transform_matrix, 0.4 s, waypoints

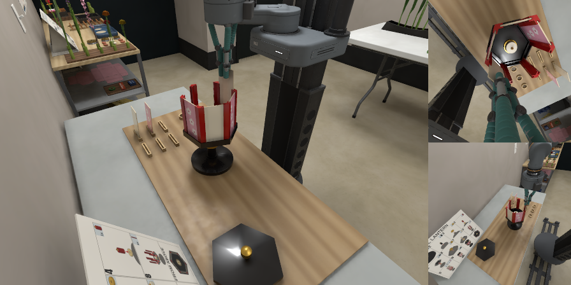R 441 176 317, -1 0 -100, 99 17 -1, 6. Base. Camera 809 723 594, -39 -67 -63, -85 53 -3
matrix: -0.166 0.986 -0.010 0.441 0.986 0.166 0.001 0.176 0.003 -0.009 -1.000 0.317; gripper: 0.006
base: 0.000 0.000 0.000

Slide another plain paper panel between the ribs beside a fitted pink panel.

matrix: -0.166 0.986 -0.002 0.440 0.986 0.166 0.008 0.176 0.008 -0.001 -1.000 0.264; gripper: 0.000
